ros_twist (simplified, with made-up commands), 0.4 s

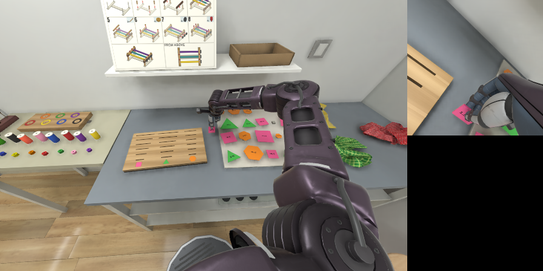R 559 -321 72, -21 10 -97, 87 -43 -23, 0, tips 13 37 105, 20 49 105, 6 50 105, -8 35 50, -18 34 46. Base. Head -28 47. Camera 122 -40 561, 60 -32 -73, -47 -88 0

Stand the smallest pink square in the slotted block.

twist: {linear: {x: 0.009, y: 0.130, z: 0.031}, angular: {x: -0.02, y: 0.07, z: 0.05}}
gripper: {position: 0.000}
thumb: {thumb_x: 0.000, thumb_y: 0.000, thumb_z: 0.000}
index: {index_x: 0.000, index_y: 0.000, index_z: 0.000}
middle: {middle_x: 0.000, middle_y: 0.000, middle_z: 0.000}
ring: {ring_x: 0.000, ring_y: 0.000, ring_z: 0.000}
little: {little_x: 0.000, little_y: 0.000, little_z: 0.000}
cmd_vel: {linear: {x: 0.000, y: 0.000}, angular: {z: 0.000}}
head: {pan: 0.00, tilt: 0.00}
